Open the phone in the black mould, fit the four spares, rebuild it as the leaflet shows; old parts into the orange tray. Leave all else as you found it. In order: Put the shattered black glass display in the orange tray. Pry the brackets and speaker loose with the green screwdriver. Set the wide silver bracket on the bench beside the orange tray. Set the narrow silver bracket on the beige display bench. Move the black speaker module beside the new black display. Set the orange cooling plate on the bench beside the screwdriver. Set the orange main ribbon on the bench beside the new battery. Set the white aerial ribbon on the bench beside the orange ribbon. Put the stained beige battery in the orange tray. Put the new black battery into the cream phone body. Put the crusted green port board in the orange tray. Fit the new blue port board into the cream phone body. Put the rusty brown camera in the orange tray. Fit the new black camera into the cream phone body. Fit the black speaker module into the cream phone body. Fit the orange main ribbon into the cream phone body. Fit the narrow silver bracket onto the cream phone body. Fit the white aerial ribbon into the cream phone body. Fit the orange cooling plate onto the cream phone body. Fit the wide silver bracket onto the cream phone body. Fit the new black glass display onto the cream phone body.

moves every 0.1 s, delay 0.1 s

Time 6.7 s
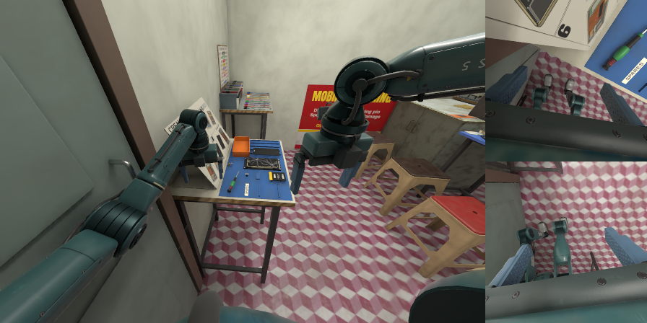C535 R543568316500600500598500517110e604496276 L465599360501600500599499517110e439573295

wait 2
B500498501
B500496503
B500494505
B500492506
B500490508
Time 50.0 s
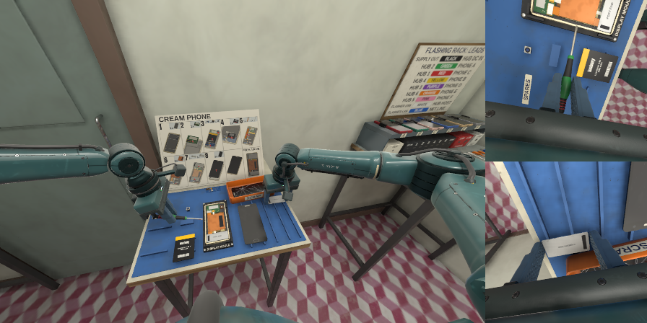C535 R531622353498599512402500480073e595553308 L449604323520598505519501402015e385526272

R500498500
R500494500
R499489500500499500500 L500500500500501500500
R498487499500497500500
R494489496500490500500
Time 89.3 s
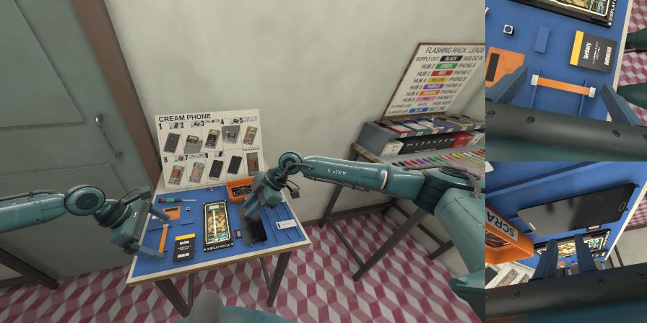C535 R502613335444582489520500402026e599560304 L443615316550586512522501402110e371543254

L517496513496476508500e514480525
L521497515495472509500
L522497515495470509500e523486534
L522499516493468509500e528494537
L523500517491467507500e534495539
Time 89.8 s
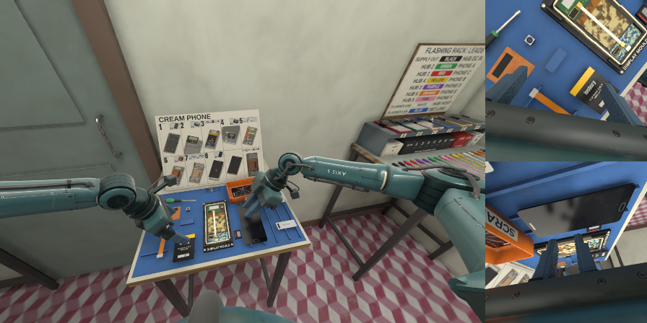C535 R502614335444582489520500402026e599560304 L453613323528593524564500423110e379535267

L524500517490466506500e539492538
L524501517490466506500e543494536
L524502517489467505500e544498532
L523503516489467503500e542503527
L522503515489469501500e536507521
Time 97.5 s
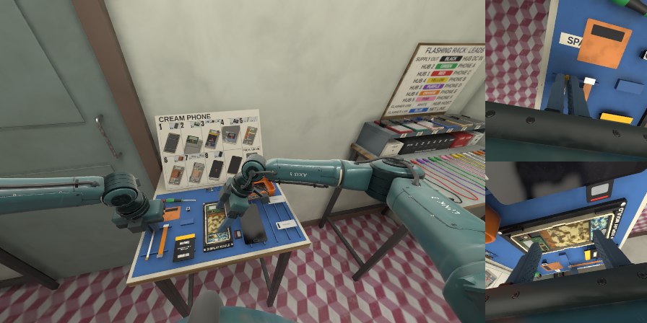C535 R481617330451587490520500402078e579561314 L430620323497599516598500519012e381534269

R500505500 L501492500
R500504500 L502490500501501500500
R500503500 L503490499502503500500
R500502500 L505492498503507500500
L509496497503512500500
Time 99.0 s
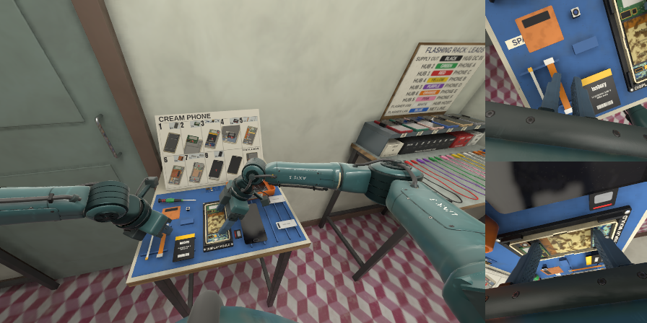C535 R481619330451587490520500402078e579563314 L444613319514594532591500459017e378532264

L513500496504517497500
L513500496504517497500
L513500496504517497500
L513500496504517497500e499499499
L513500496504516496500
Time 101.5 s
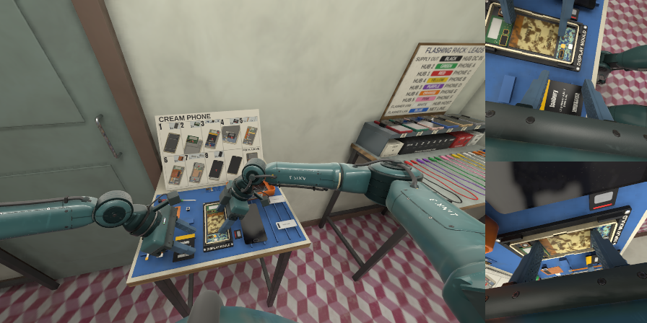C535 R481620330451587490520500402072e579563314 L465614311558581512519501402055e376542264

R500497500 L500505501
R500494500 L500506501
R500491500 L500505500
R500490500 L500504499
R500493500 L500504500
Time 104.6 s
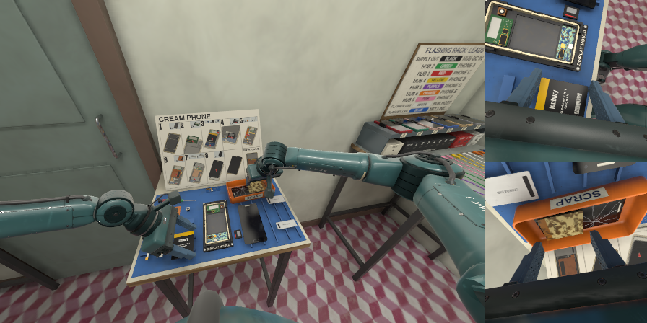C535 R514610367487586548404501473070e590556311 L465614311557581512519501402071e377541265

hold
R498500497500500500460 L497498500
R495500491500500499460 L490495498
R490500484499500499460 L485492497
R484499477498501500463 L483491496
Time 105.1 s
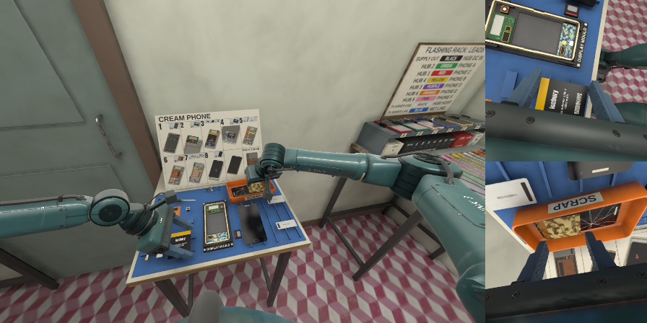C535 R512610365488587548404501474051e589556311 L462613310557581512519501402071e375541263

R480499471497501500500 L486492497
R477500467496501499500 L493496498
R475502464496501499500
R475504462496501499500
R476506463496502499500
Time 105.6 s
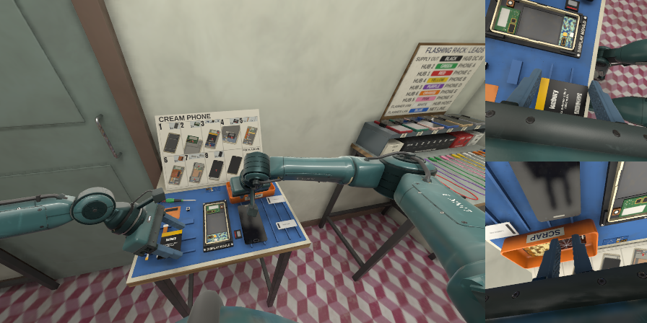C535 R500610347489589543403500476019e582558314 L458610309557581512519501402071e372541257

R475507463496502499500e473504507
R475508463496501499500
R475507463496501499500
R477507465496501499500
R479506468497501499500
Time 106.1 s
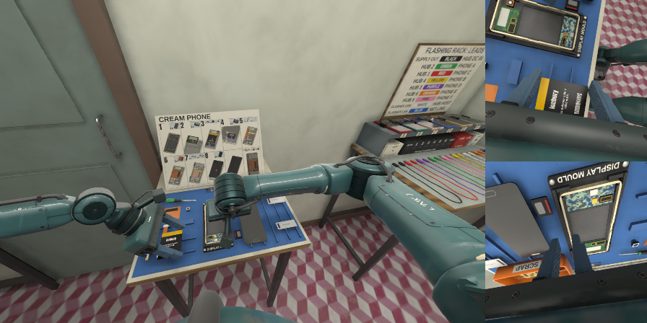C535 R487614327492593537402500478019e567561317 L458611309557581511519501402071e372541257

R482506473498501499500
R487505480498501500500
R492503488
hold
R499500499
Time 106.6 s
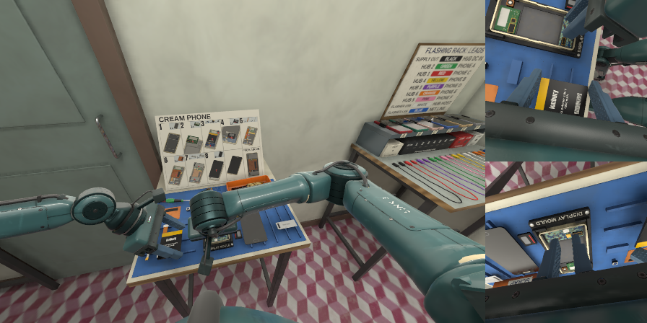C535 R479617316493594534402500480019e556565317 L458611309557581512519501402071e372541257

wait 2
R499503500
R499507500499500500500
R499507500
R500505501
R500504500
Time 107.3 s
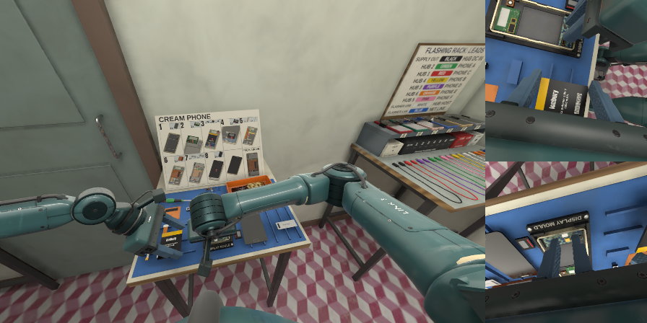C535 R479619316493594533402500480019e555566317 L458611309557581512519501402071e372541257

R500503500
R500502500
hold
hold
R500500500500500500490
hold
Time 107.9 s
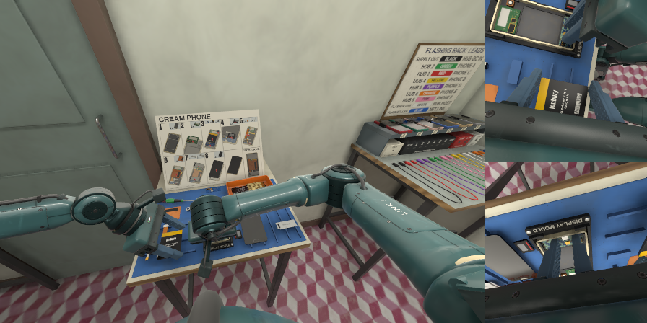C535 R479620316493594533402500480019e555567317 L458611309557581512519501402071e372541257

hold
hold
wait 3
R500498500
R500497500
R500496500
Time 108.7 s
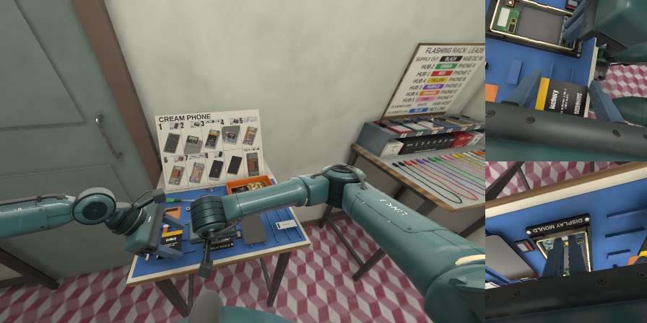C535 R479620316493594533402500480009e555567317 L458611309557581512519501402071e372541257

R500495500
R500492500
R500490500
R500493500
hold
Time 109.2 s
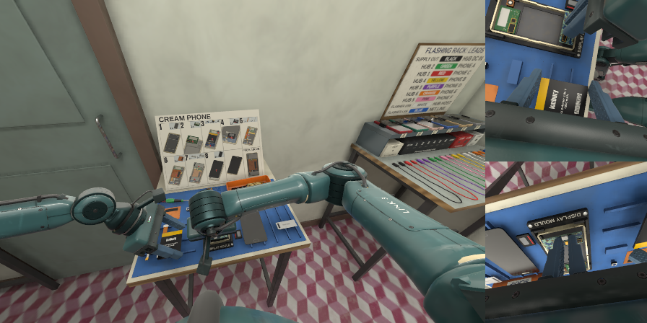C535 R479616316493594533402500480009e555565317 L458611309557581512519501402071e372541257

hold
hold
R502499507
R504497515500499500500
R506495524
R508494531500499500500 L501500501
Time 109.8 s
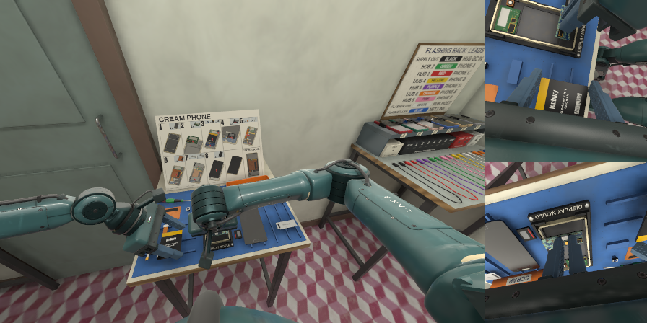C535 R480615319493594533402500479009e557564318 L458611309557581512519501402071e372541257

R510494537500498500500 L506500505
R512493541 L513501511
R512494543500499500500 L522502517e515498526
R512495544500498500500e511491501 L528503522501500499500e520498533
R513497544e509492500 L533504525e526500535
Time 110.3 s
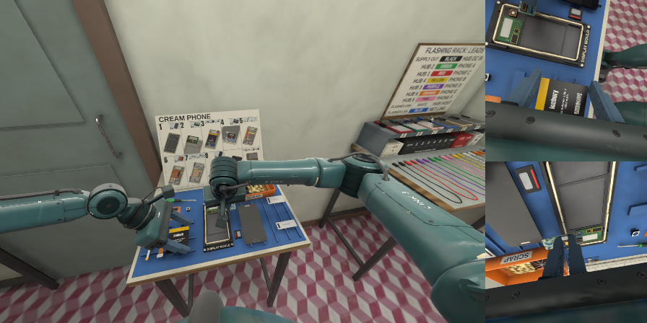C535 R485611340493594533403500477009e565560318 L463611314557581512519501402071e376541264

R512498543500499500500e506494500 L536504527e530502536
R511500539500499500500 L535504527e531504533
R509500534 L531504524e528506527
R507499526501499501500 L522504518e520506518
R505500518 L514505511e515503512
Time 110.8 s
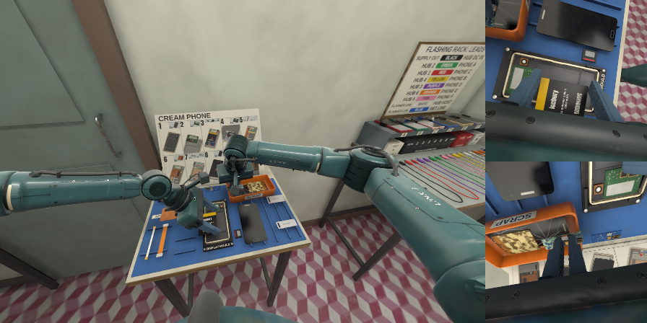C535 R492611361492594532403501475009e567557318 L481613327558581512519501402071e391542281

R503501509500499500500 L507504505500500499500e506503505
hold
hold
hold
R506506501501501500500 L499503501501500503500
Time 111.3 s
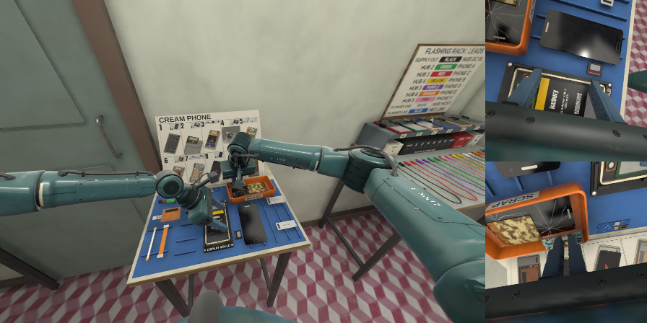C535 R493611367491594532404500473009e567557318 L485615331558580512519501402071e395544285

R511511502 L498506502502501506500
R509516501 L499506501
R503518501 L500505500500500502500
R500515500 L500504500
R500511500 L500503500
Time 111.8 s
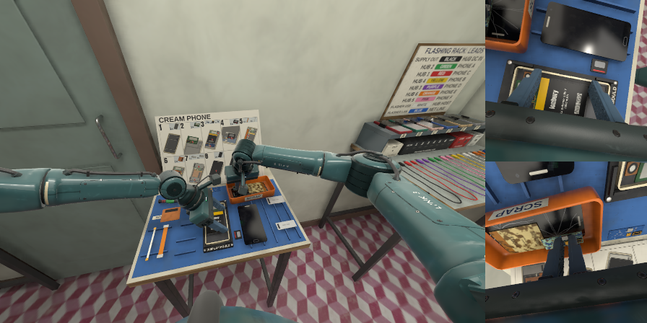C535 R496618367491594533403500474009e569560317 L485618331554583512518503402071e397543286

R501505500 L501502499
L503501498
R500500500 L504501497
L503501497
L502502498499500498500
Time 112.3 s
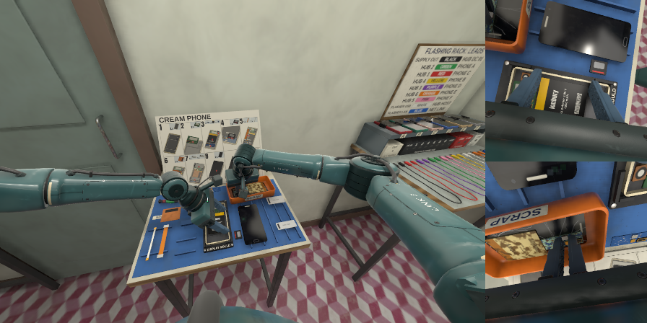C535 R497621367491594533403501474009e569562317 L486618331554583513518503402071e398543287

L501502499498500496500
L500502499
hold
hold
R500500500500500500510 L500502499500500500506
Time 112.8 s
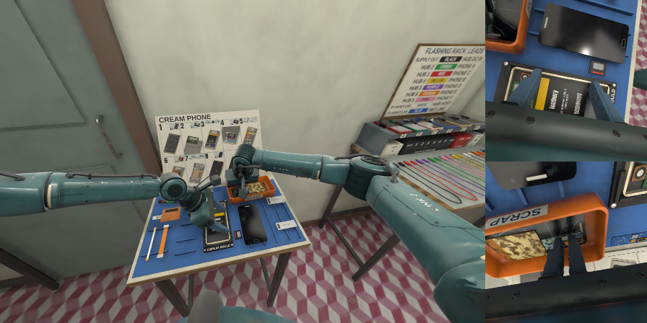C535 R497621367491594533403500474009e569562317 L486618331557582511518501402071e397545286

hold
hold
hold
R500498500
R500494500
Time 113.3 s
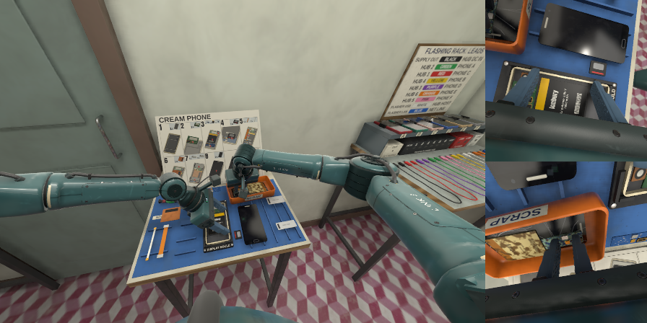C535 R497621367491594533403500474019e569562317 L486618331557582512518501402077e397546286

R500488500 L500501499
R500482500 L500499499
R500482497500494500500 L500496499
R500486492502484501500 L500492500
R501491489503476502500 L500492500
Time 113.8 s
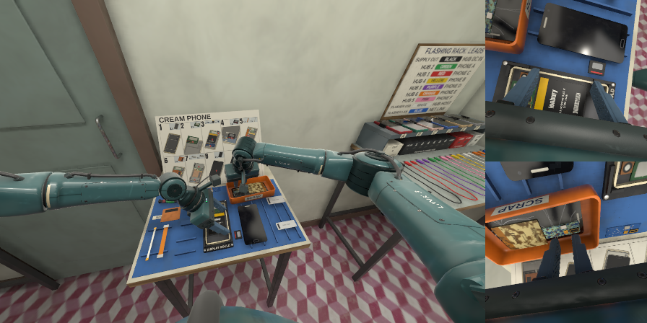C535 R496614366490594533404500471019e570559317 L486618330557582511518501402077e397545286

R501495486503471502500
R500498484503467503500
R501498484504466503500
R501499484503467503500
R500499483502467504500
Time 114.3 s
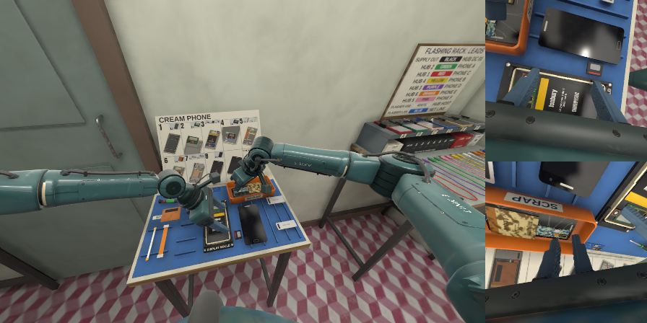C535 R497611359469591528434500425019e583558313 L486616330557582511518501402077e396544285

R500499484501466505500
R501499484501466505500
R501500485501468504500
R501500486501470504500
R501500488501475504500
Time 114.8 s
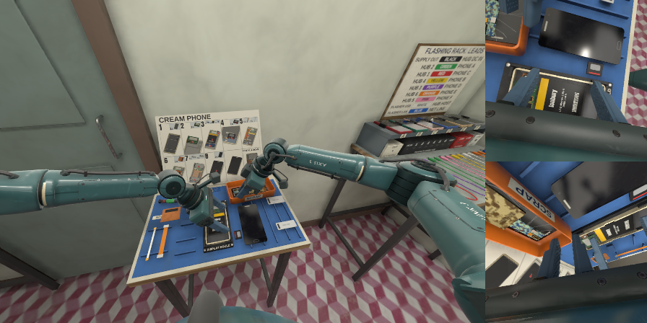C535 R497610350451587505490500401019e589561310 L486616330557582511518501402077e396544285

R500500491500481503500
R500500494500488501500
hold
hold
hold
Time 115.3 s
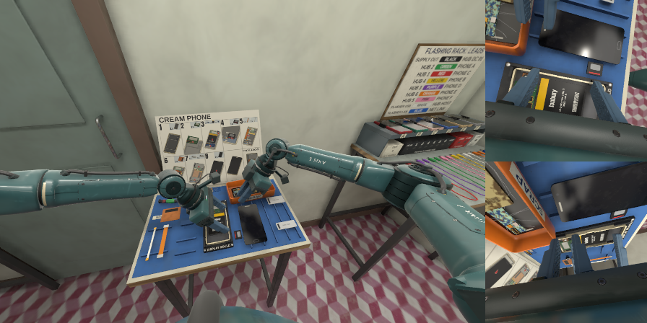C535 R497610346449585490520500402019e588563310 L486616330557582511518501402077e396544285

L498497504499496500460e502492501
L496495509499491501460e502488501
L494495514498483502460e506483503
L491496520498477503460e511476505
L488496525497472505460e517472507
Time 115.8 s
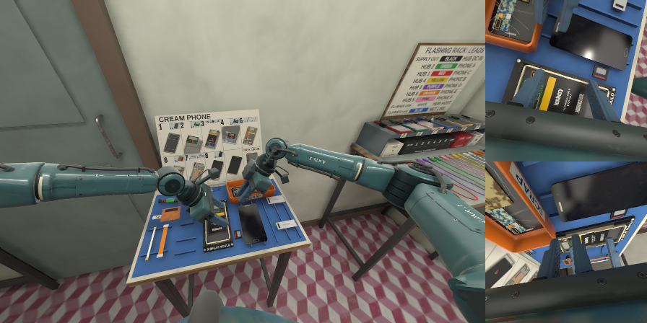C535 R497610346449585490519500402019e588562310 L484614334553583518532500405059e397539286

L487496528497469505467
L487497529497467505500
L488498528496466504500e521490509
L487500528495467503500e517502509
L487502528495467502500
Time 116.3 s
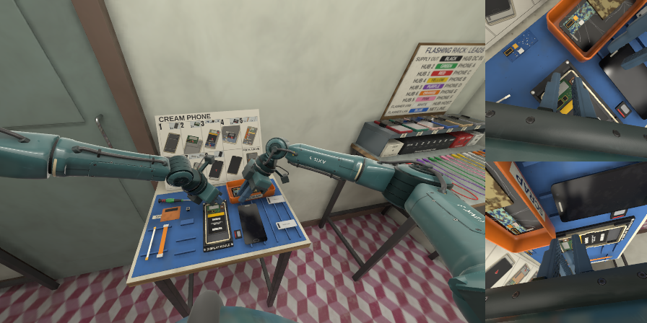C535 R497610346449585490519500402019e588562310 L478612348530588537578500438017e408528290

L487504528494467502500
L488504528494468501500
L489504526495470501500
L490505522496474501500
L493505516497481501500
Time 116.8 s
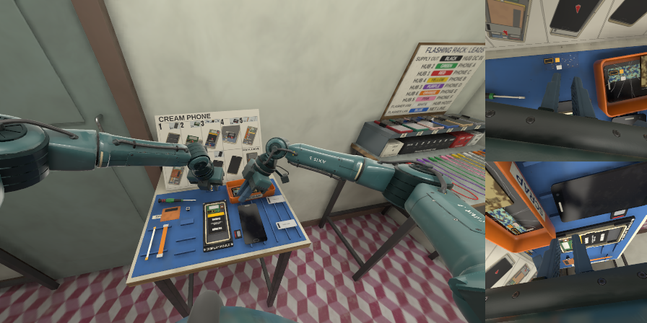C535 R497610346449585490519500402019e588562310 L471614364504593537600498493017e420532296

L495506510498488501500e514506504
L497504505499494500500e507503502
Le503500501
R500500500
hold
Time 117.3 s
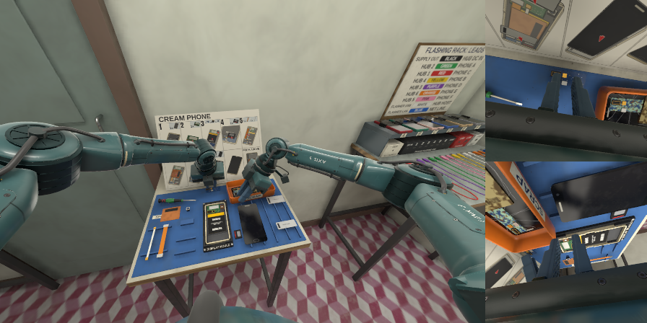C535 R497610346449585490519500402019e588562310 L469616369496594533599499514017e426535298

hold
L500500500
L500502500500499500500
L500506500501497501500
L500508500501496501500
L500507501500497500500
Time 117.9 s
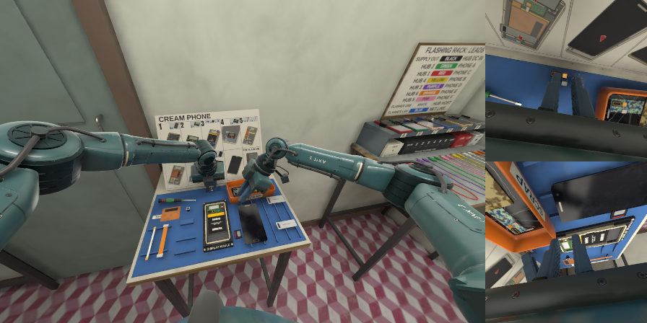C535 R497610346449585490519500402019e588562310 L469617369495594534599500516017e427535298

L500505501
L500504500
L500504500
hold
hold
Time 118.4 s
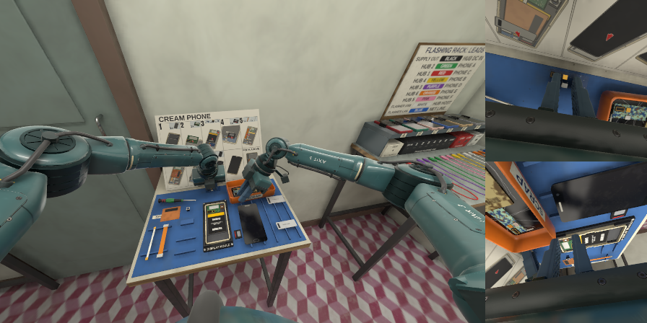C535 R497610346449585490519500402019e588562310 L469620369494594534598500519017e428537298

hold
L500500500500500500490
hold
hold
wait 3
L500498500
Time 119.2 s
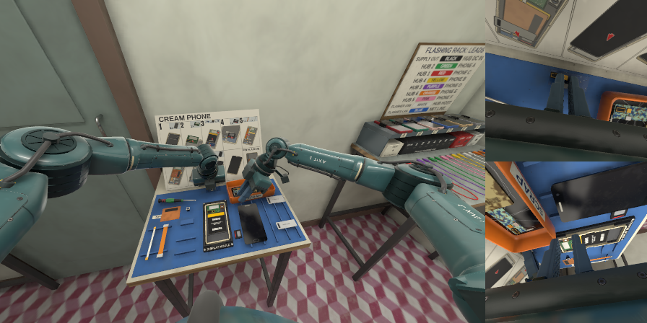C535 R497610346449585490519500402019e588562310 L469620369494594534598500519008e428537298

L500494500
L500492500
L500491500
L500493500
hold
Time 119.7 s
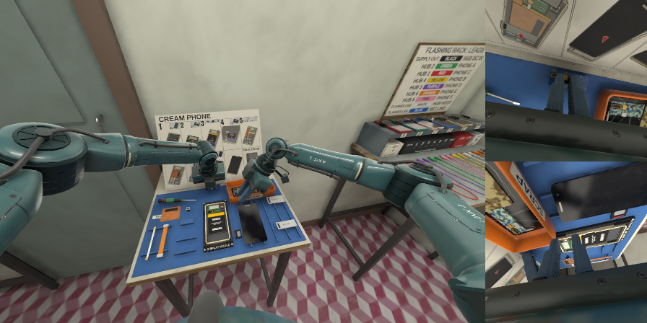C535 R497610346449585490519500402019e588562310 L469617369494594534598500519008e427536298

hold
hold
L499495495
L498490488
L497490476
L496494465e483477491
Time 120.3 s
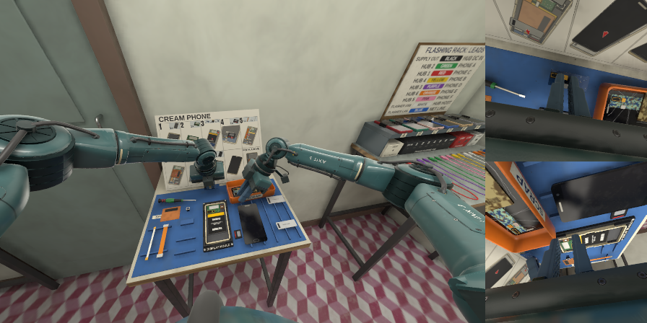C535 R497610346449585490519500402019e588562310 L468614365494594534598500519008e425533297

L496495457
L498496453e480483489
L503498451e481492491
L508499452
L514501454
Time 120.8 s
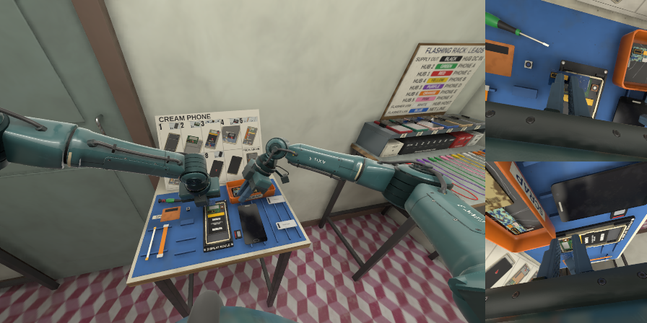C535 R497610346449585490519500402019e588562310 L468612341494594534598500519008e415523292

L519503456
L521505460
L521506466e518499506
L517507475e517499505
L512507484e513501504
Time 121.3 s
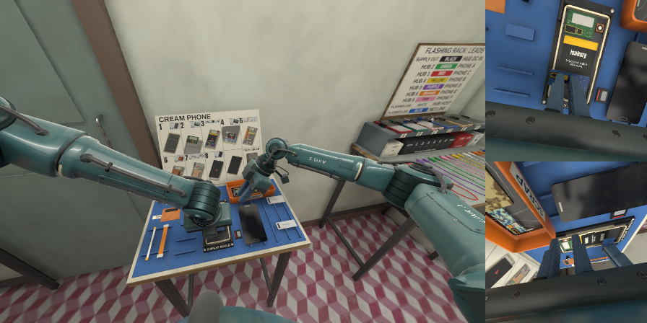C535 R497610346449585490519500402019e588562310 L478614319494594534598500519008e418521293

L506504492e506503503
hold
hold
hold
L498504501505500501500
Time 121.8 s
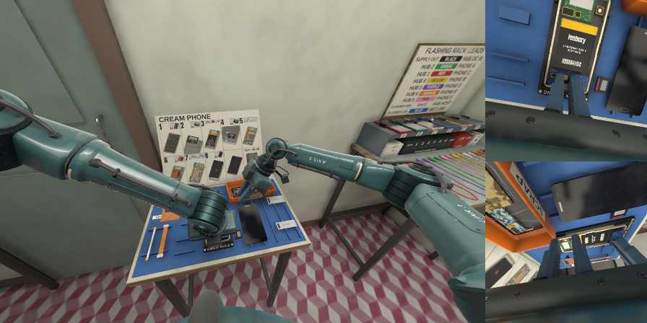C535 R497610346449585490519500402019e588562310 L480616316494594534598500519008e422522294

L497507501510500502500
L499507500507500502500
L500505500
L500504500
L500503501
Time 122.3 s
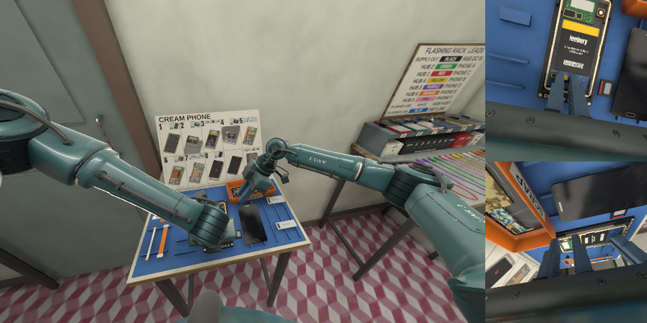C535 R497610346449585490519500402019e588562310 L479618316492590543598500519008e424523295

L501502501
L503502501
L504502501
hold
L502501499
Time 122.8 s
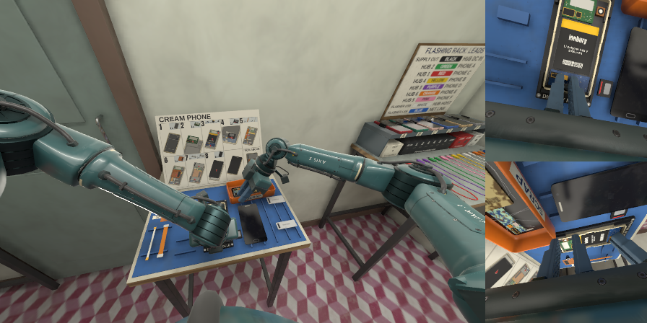C535 R497610346449585490519500402019e588562310 L480619317491590543598501519008e425524295

L501501498
L501501497
L500501497
L500502498495500498500
L500502499492500498500
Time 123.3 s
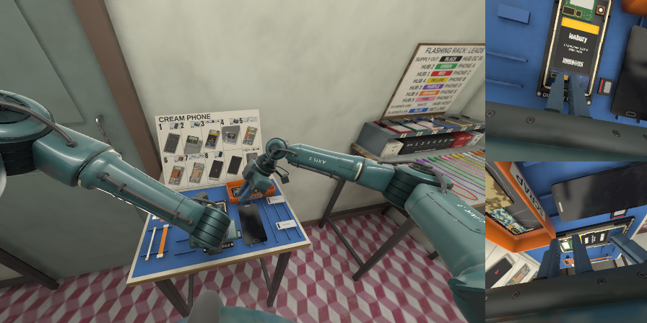C535 R497610346449585490519500402019e588562310 L480619316492590542598500519008e425524295

L500502499494500498500
L500502500497500499500
hold
hold
L500500500500500500500
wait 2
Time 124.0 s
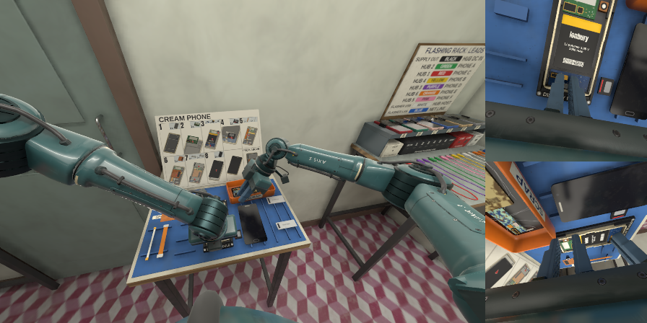C535 R497610346449585490519500402019e588562310 L480619316493593536598500519008e422524295

hold
L500500500500500500508
hold
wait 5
L500499500
L500498500
